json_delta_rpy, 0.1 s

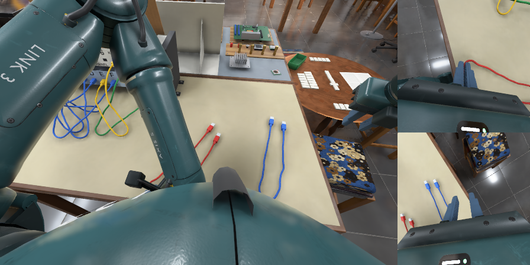R 419 -319 158, 32 -11 -94, -33 -94 0, 25. L 232 149 32, 28 60 -75, 90 -43 0, 4. Base. Head 8 52. Camera 104 11 461, 61 9 -79, 14 -99 0

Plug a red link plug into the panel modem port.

{"left": {"position": {"x": -0.7, "y": 0.4, "z": -4.4}, "rotation": {"roll": -0.2, "pitch": 0.0, "yaw": 0.4}, "grip": 0.18}}
